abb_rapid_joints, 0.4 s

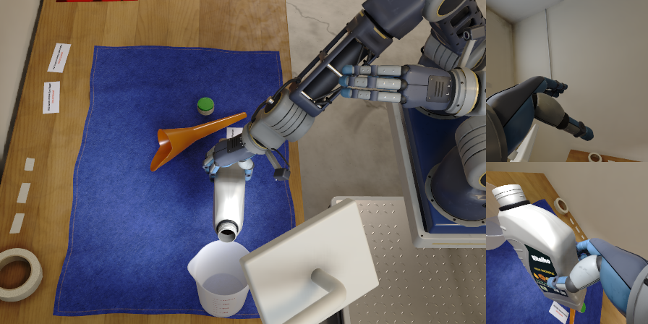R joints -39 32 -9 104 -44 22 70, 690 123 220, -6 -4 -100, 100 -1 -6, 53, tips 15 9 105, 18 76 107, 4 75 105, -10 75 102. L joints 1 -38 -22 135 -68 -21 95, 525 217 631, 83 -40 -39, -56 -53 -64, 81, tips 13 11 103, 18 -88 105, 4 -90 105, -11 -90 102. Torso joints 555. Camera 732 769 1250, -5 -55 -83, -100 2 5
T_ROB_R: MoveAbsJ [-39.4,32.2,-8.8,104.4,-43.5,21.7,70.5], vmax, fine, tool0;
T_ROB_R: g_MoveTo 53.4;
T_ROB_R: Set_thumb [14.5,9.3,104.5];
T_ROB_R: Set_index [17.5,75.7,106.6];
T_ROB_R: Set_middle [3.7,75.1,105.4];
T_ROB_R: Set_ring [-10.1,74.7,101.9];
T_ROB_L: MoveAbsJ [1.0,-38.3,-21.8,134.6,-67.8,-20.7,95.5], vmax, fine, tool0;
T_ROB_L: g_MoveTo 80.6;
T_ROB_L: Set_thumb [13.2,10.5,103.2];
T_ROB_L: Set_index [17.8,-88.2,104.6];
T_ROB_L: Set_middle [3.8,-90.0,105.3];
T_ROB_L: Set_ring [-10.7,-90.1,102.2];
Set_torso [554.8];

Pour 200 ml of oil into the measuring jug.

T_ROB_R: MoveAbsJ [-39.4,32.1,-8.5,103.9,-43.3,23.0,69.9], vmax, fine, tool0;
T_ROB_R: g_MoveTo 38.5;
T_ROB_R: Set_thumb [17.7,59.2,82.5];
T_ROB_R: Set_index [17.2,48.4,104.3];
T_ROB_R: Set_middle [4.1,54.7,101.5];
T_ROB_R: Set_ring [-9.5,66.8,101.4];
T_ROB_L: MoveAbsJ [1.0,-38.4,-21.9,134.6,-67.9,-20.6,95.5], vmax, fine, tool0;
T_ROB_L: Set_thumb [13.2,11.0,103.3];
T_ROB_L: Set_index [17.7,-89.0,104.6];
T_ROB_L: Set_middle [3.7,-90.6,105.3];
T_ROB_L: Set_ring [-10.7,-89.5,102.3];
